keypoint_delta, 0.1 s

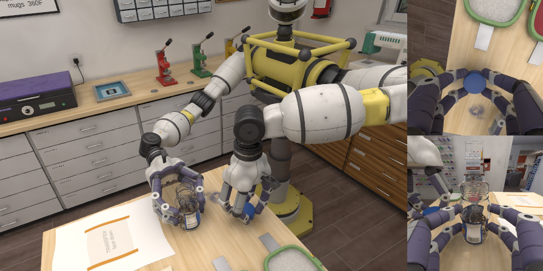R -94 662 595, 49 21 -85, -86 0 -50, 69, tips 30 -47 234, 29 47 234, -29 49 234, -29 -48 234. L 102 689 607, 0 100 0, -76 0 -65, 34, tips 30 28 234, 29 -31 234, -29 -31 234, -29 30 234. Camera 729, -3 53 85, 100 6 0

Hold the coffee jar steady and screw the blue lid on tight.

R500500500487499493512500508t500527492i500460488m500460488r500539488 L498452499514500507481500497t499477491i500533487m500532487r500469488
